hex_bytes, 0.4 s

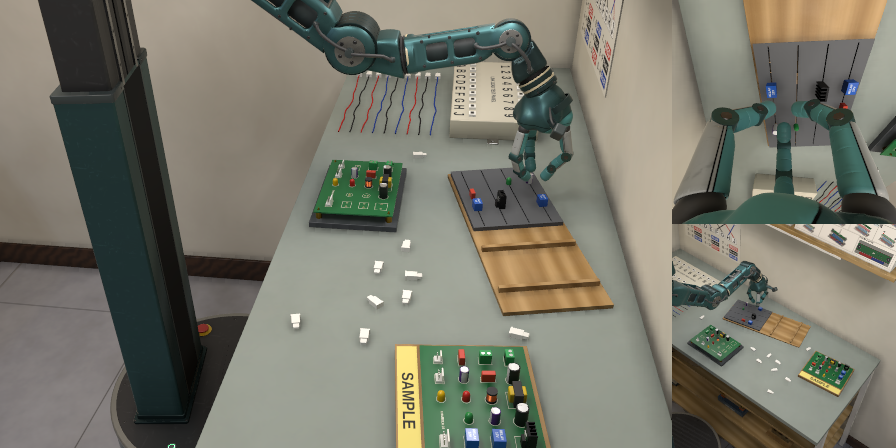R 334 634 1125, -1 100 0, -88 -1 48, 22, tips 0 -20 153, 16 10 152, -17 10 152. Base. Camera 715, -2 55 84, 100 4 0

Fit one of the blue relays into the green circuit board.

7DC7538D07FB7E97D5D90800800800800800800800800800800800800
